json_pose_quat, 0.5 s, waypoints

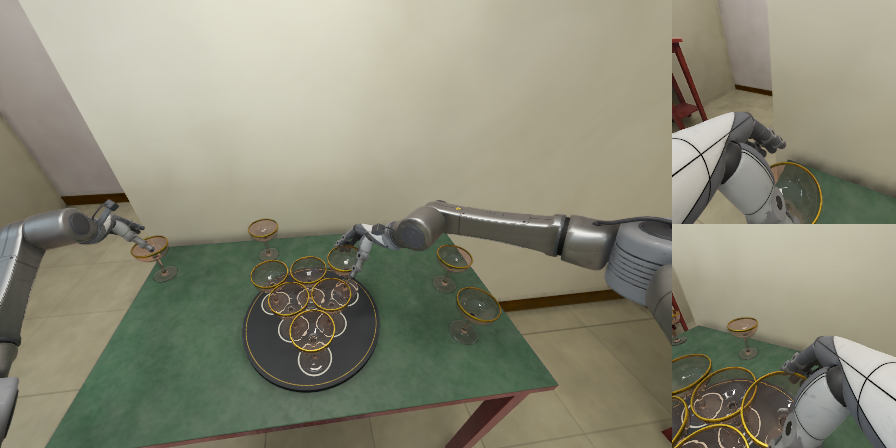R 649 39 168, -19 53 -83, 94 35 1, 89, tips 10 -3 134, 25 104 137, 6 100 136, -11 99 131. L 679 645 164, 44 -33 -83, -59 -80 0, 104, tips 9 10 133, 25 -109 136, 7 -113 135, -11 -113 131. Base. Camera 143 12 660, 80 8 -60, 11 -99 0
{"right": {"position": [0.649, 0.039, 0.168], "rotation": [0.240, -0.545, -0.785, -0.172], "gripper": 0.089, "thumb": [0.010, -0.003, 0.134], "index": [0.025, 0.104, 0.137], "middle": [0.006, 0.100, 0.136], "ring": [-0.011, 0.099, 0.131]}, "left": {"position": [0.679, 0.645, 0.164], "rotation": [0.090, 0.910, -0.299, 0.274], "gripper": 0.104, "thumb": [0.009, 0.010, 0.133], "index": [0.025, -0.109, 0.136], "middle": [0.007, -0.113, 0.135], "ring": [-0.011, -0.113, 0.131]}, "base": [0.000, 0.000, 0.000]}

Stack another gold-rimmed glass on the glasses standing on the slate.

{"right": {"position": [0.653, 0.039, 0.140], "rotation": [0.261, -0.539, -0.779, -0.186], "gripper": 0.073, "thumb": [0.003, 0.013, 0.136], "index": [0.024, 0.098, 0.138], "middle": [0.007, 0.091, 0.135], "ring": [-0.011, 0.100, 0.131]}, "left": {"position": [0.681, 0.645, 0.132], "rotation": [0.089, 0.909, -0.300, 0.277], "index": [0.025, -0.112, 0.135], "middle": [0.007, -0.112, 0.135]}}
